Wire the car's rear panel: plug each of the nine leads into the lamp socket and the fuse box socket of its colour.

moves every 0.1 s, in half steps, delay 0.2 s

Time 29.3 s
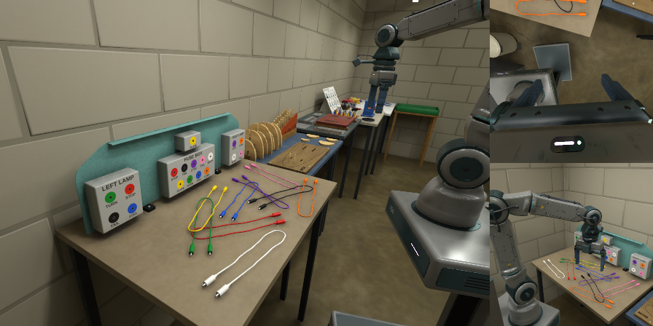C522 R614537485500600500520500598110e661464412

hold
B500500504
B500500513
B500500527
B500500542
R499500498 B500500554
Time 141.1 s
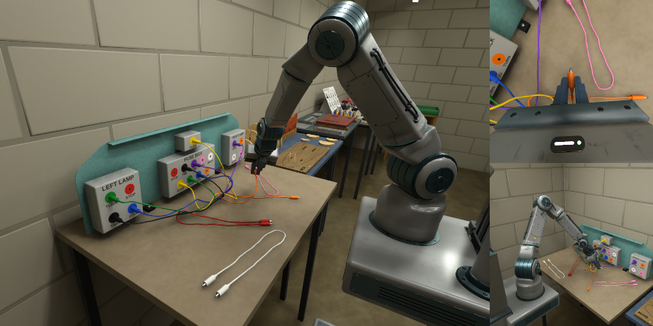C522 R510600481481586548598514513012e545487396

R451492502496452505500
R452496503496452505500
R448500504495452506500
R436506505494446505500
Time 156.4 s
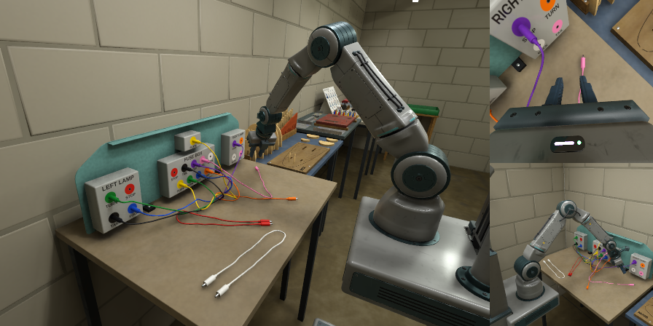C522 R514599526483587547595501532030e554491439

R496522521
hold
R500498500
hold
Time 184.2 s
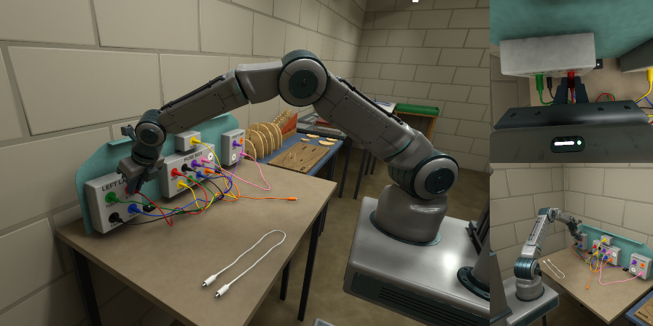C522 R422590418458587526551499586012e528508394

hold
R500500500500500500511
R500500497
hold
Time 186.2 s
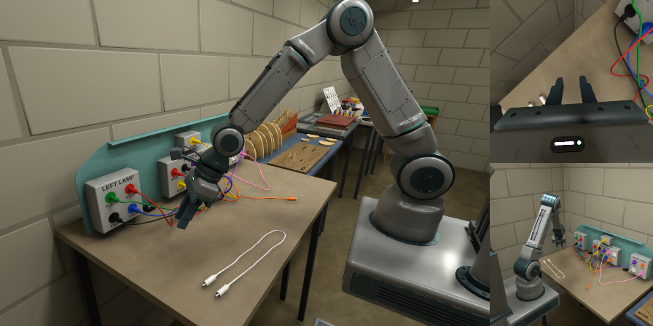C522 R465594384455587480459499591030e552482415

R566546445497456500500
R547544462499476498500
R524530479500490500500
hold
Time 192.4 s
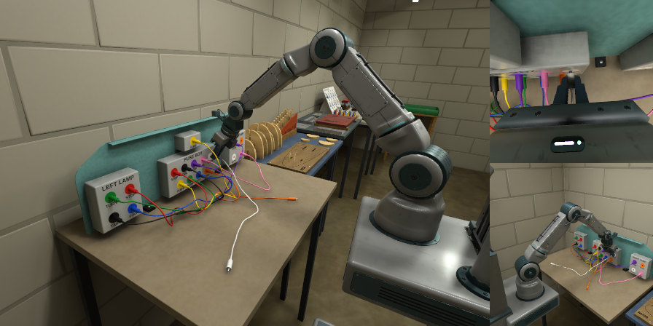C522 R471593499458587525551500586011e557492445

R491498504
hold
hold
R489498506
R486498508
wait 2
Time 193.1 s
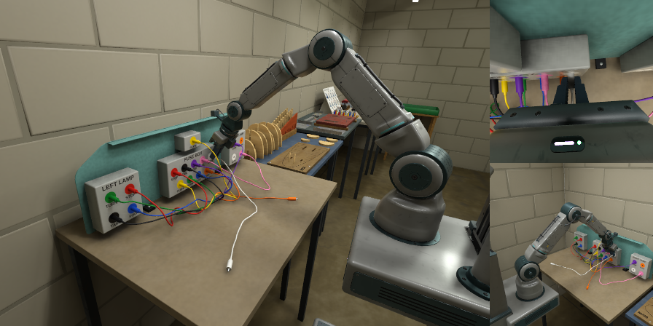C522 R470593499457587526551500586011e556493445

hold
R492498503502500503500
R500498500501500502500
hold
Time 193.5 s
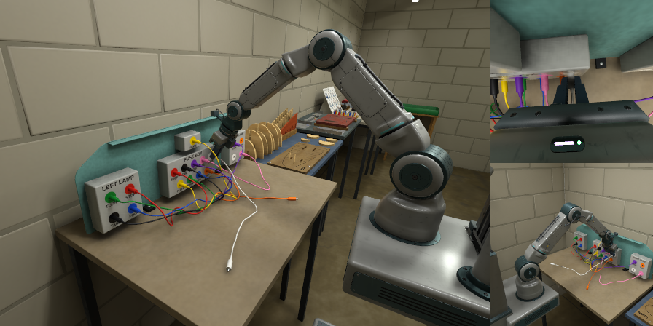C522 R470593499458587525551500586011e556493445

hold
R499498498500500500512
hold
R502500499
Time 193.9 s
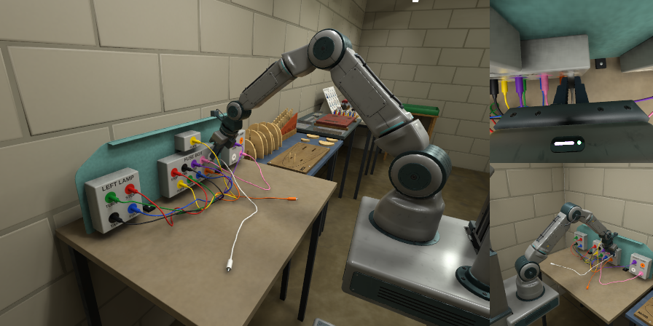C522 R470593499458587526551500586011e556493445

hold
R504496499
R519478488
R540458473
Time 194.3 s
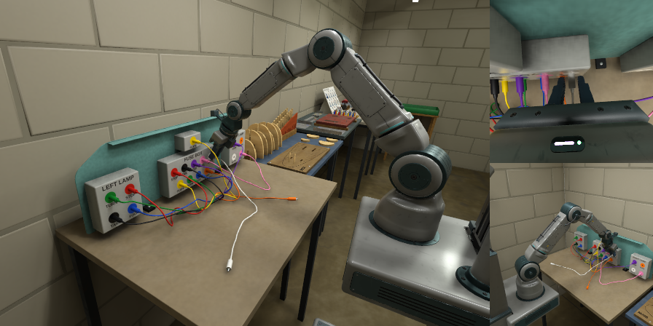C522 R470593499458587526551500586023e556493445

R558450447500496500500
R563460420500490500500
R549484396500472500500
R532506376500454500507
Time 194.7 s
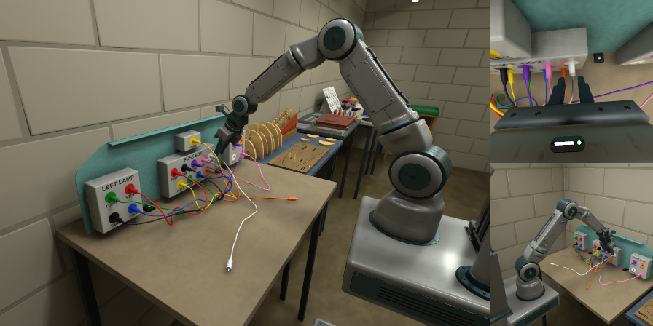C522 R477586494457587525551500586023e563485440

R522520369499438498500
R518522367499428498500
R515520369497424500500
R514520375498422501500
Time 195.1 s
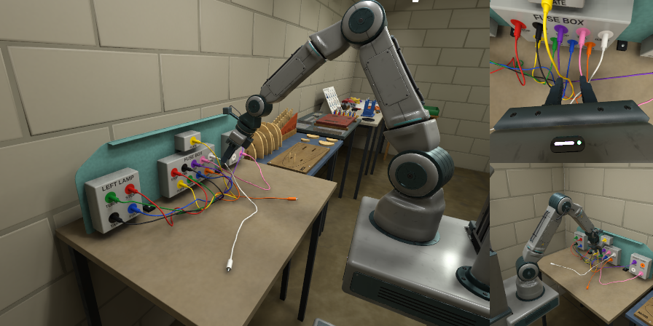C522 R484586471452587513526499597030e574478437

R512520379498422501500
R513518380498420501500
R513518380497420500500
R514520382497422500500
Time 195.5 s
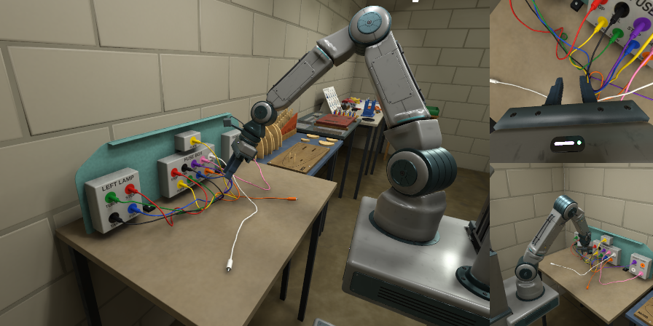C522 R487590446452587488474499597030e581481447

R516522381498422501500
R516524378498422501500
R517526375500424500500
R517528372500428500500
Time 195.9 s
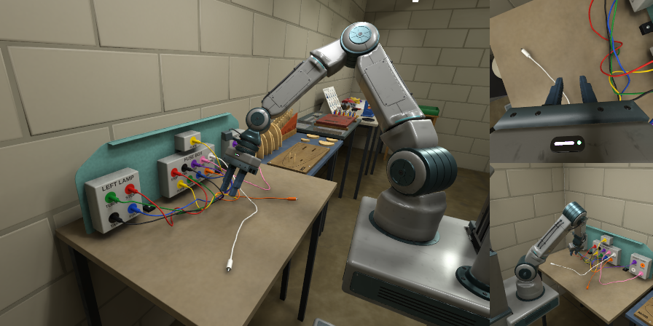C522 R490594422466587464428500569030e578489457

R517532372500436500500
R516534381499448498500
R513536403499466498500
R508536431
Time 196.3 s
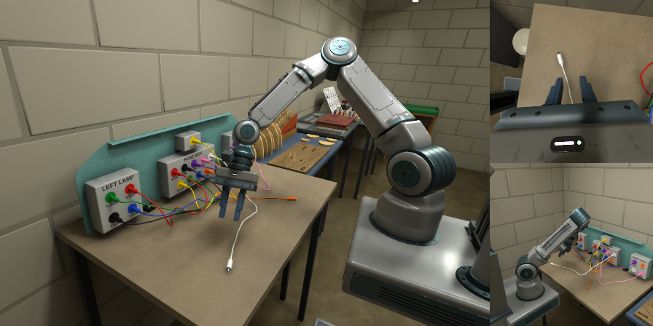C522 R492600396487587452403500526030e564499459

R505524466
hold
R500500500
hold
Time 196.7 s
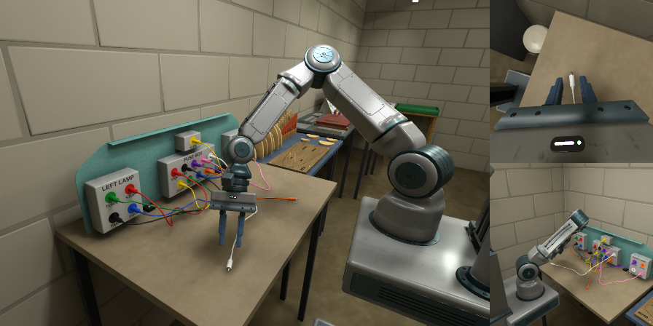C522 R494606381495587451401500511030e553503454

hold
R500528500
R500556500500498500500
R499564498
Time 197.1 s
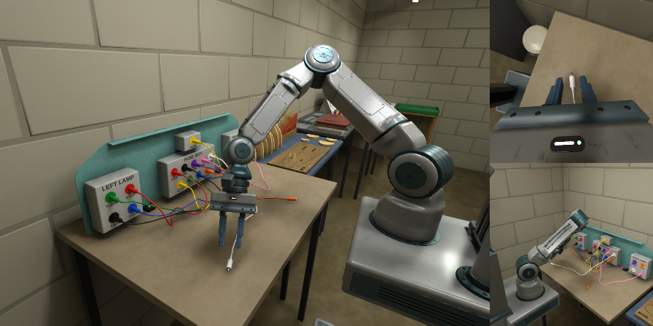C522 R494606381495587451401500511030e553503454

R499552498
R500538500
R501528502
R500516500
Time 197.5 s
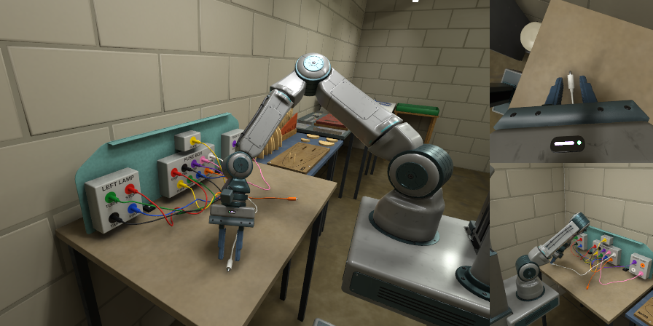C522 R494617381495587450400500510030e547509454

hold
hold
R500504500500500500470
hold
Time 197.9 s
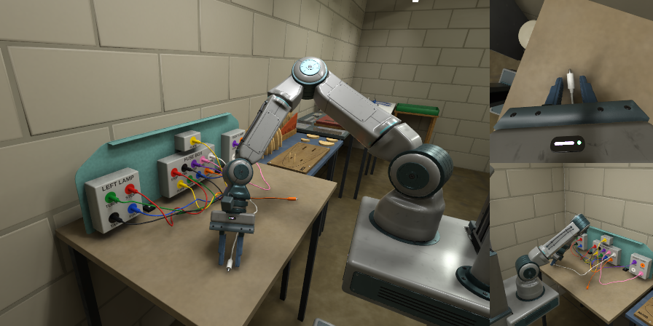C522 R494621381495587450401500510030e546511454

hold
hold
hold
hold
R506478518502502499500
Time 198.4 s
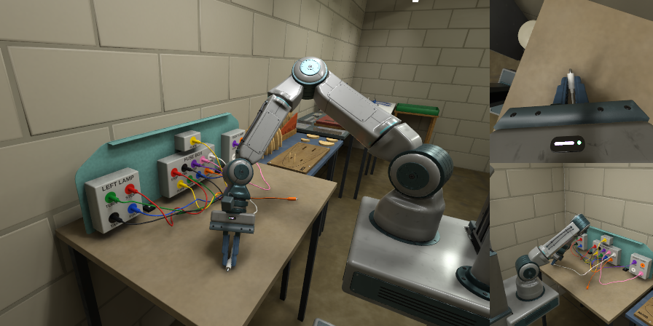C522 R494621381495587450401500510011e546511454

R510454540500506497500
R516438575499520496500
R523444600497534490500
R521454619495544486500
R522462623494548485500
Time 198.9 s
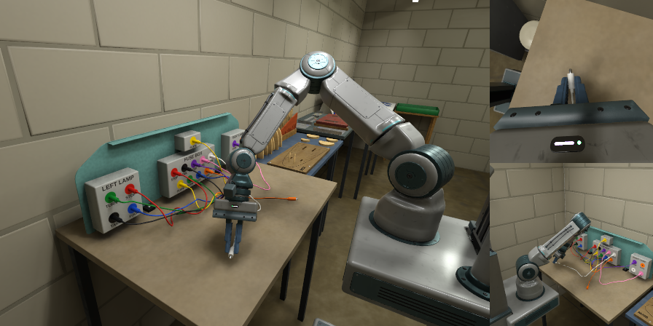C522 R496613388493587451401501516011e554506458

R520472627494554485500
R519478628494558485500
R516484628491562484500
R515488631486564485500
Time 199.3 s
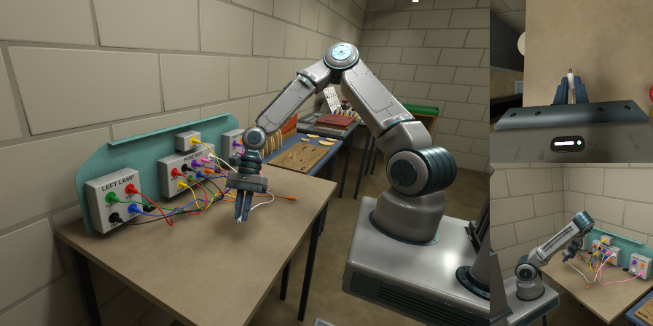C522 R501605413485586451412512547011e573500466

R515492631485566486500
R515494631483566488500
R514496629483566490500
R514498632482566493500e561516524
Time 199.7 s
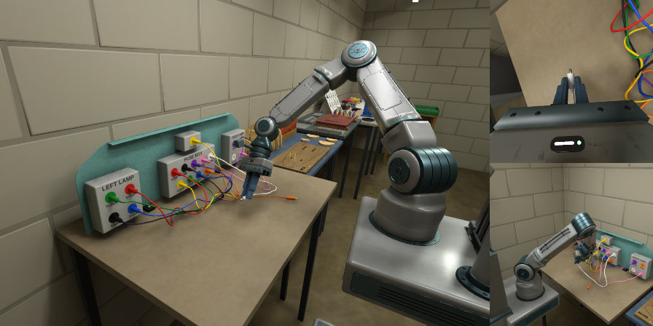C522 R504603439472584453442525578011e589498471

R512500633481566494500e558520524
R511500634482566496500e551522522
R511504634482564499500e543524520
R508504634483560500500e536526521
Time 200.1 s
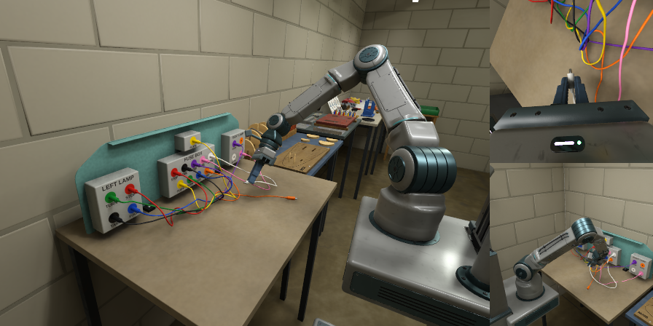C522 R508602466456580459484538591011e601501475

R506506635484556502500
R501506634485552504500
R498508634488548504500
R490508630489542506500
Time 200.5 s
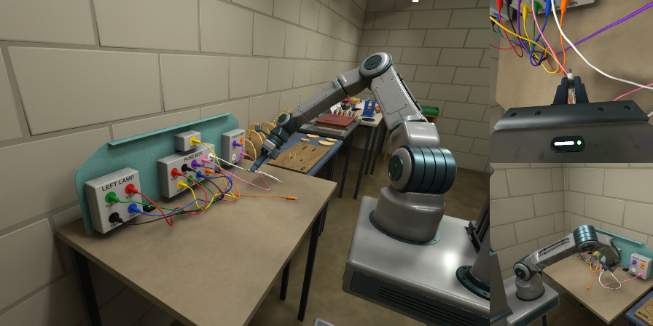C522 R510603492441576471521549584011e608506479

R476512625495526504500
R462514613498512501500
R452514589
R450512557
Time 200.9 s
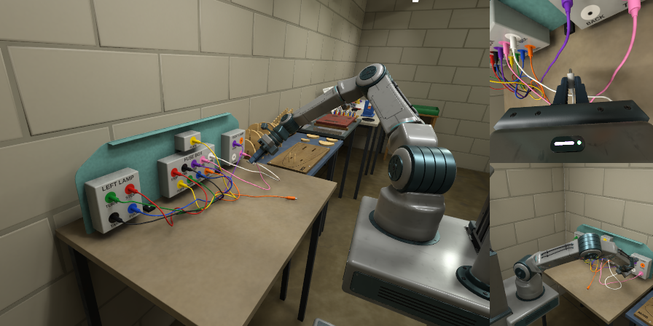C522 R509604519432572482542557571011e608516484

R466506528
hold
hold
hold
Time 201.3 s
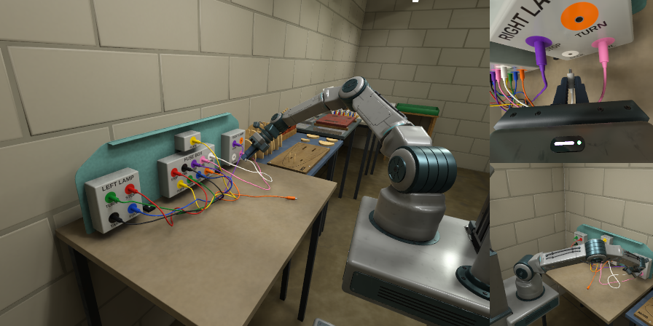C522 R500607532433572483543556571011e597525488

hold
R493500508
R486500515
R479502518
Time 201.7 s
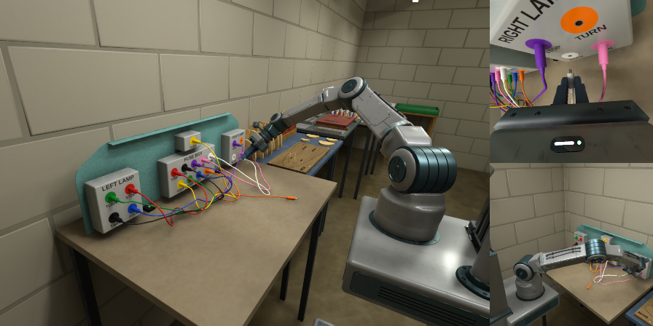C522 R500607532432572484543556571011e597525488

R479500516501500502500
R480500510
R484500509
R484500509501502502500
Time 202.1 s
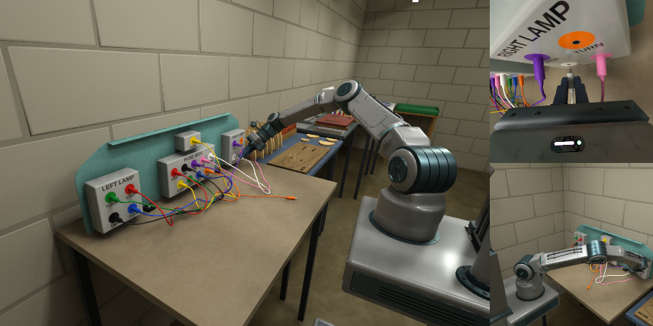C522 R497607536432572484542556571011e593528488

R486498511
hold
hold
hold
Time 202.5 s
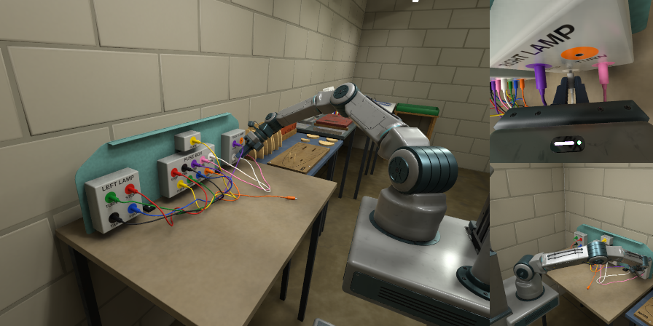C522 R494607536432571483542557571012e590531489

R488498511502504503500
R485498514
hold
hold
R488500514504506505500
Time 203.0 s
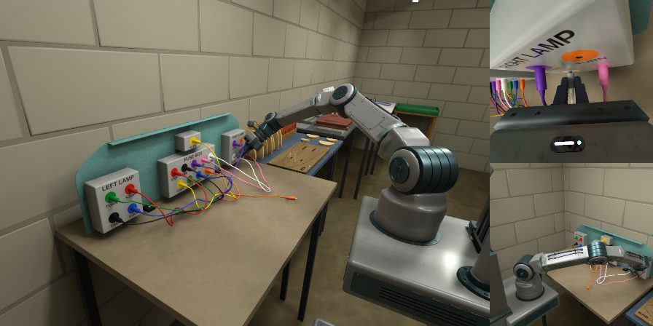C522 R494607537432571483542557571012e590531489

hold
hold
hold
R495500506503504500500
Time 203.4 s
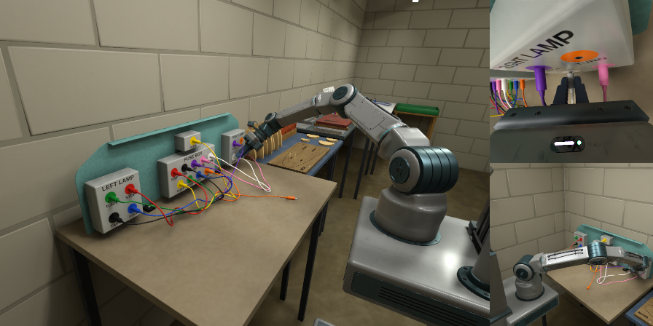C522 R494607537432571483541557571012e590532489

R500500500502502499500
R502500499
R502500499
R502500499
hold
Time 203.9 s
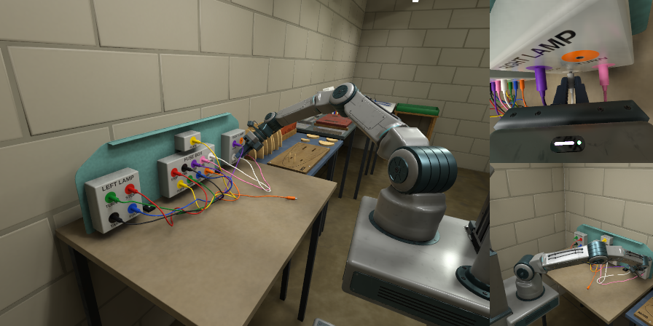C522 R494607537432571484542556571012e590530489

hold
R500500500500500500510
R499500498500500500507
R505500496
R508500494500498500481
